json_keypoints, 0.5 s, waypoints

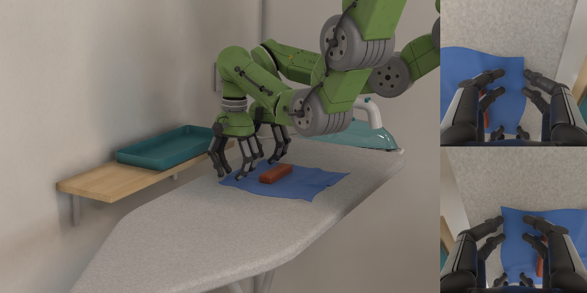R 498 -157 -18, 0 0 -100, -100 -3 0, 30, tips 18 -23 146, 18 23 147, -18 23 147, -18 -23 147. L 497 3 -18, 0 0 -100, 100 3 0, 29, tips 18 23 146, 18 -22 146, -18 -23 146, -18 23 146. Base. Camera -358 1422 510, 51 -81 -27, -84 -54 1
{"right": {"points": [498.0, -157.0, 102.3, 522.8, -156.7, -17.7, 472.9, -158.1, -17.7], "thumb": [18.4, -23.0, 146.4], "index": [18.4, 22.9, 146.8], "middle": [-18.4, 23.0, 146.8], "ring": [-18.4, -22.9, 146.8]}, "left": {"points": [497.6, 2.8, 102.2, 521.7, 3.7, -17.9, 472.6, 2.0, -17.8], "thumb": [18.4, 22.7, 146.2], "index": [18.4, -22.5, 146.0], "middle": [-18.4, -22.7, 146.1], "ring": [-18.4, 22.8, 146.2]}, "base": [0.0, 0.0, 0.000]}

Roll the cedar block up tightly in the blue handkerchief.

{"right": {"points": [497.6, -156.8, 95.8, 523.0, -156.2, -24.1, 472.9, -157.9, -24.2], "index": [18.4, 22.6, 146.8], "middle": [-18.4, 22.6, 146.8], "ring": [-18.4, -22.6, 146.9]}, "left": {"points": [497.6, 3.1, 95.9, 522.0, 4.4, -24.2, 472.3, 2.2, -24.0], "thumb": [18.4, 22.8, 146.6], "index": [18.4, -22.5, 146.6], "middle": [-18.4, -22.8, 146.7], "ring": [-18.4, 22.9, 146.8]}, "base": [0.5, -0.6, 0.000]}
